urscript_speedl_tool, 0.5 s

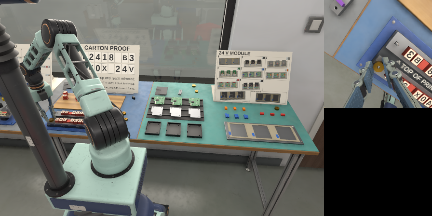R -598 701 900, 0 100 0, 69 0 72, 23. Base. Camera 746, -1 59 81, 100 2 0

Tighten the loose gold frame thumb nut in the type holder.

speedl(in_tool([0.001, 0.000, 0.000, 0.00, 0.00, 0.00]), a=5)
rq_move(184)
set_base([0.000, 0.000, 0.000])
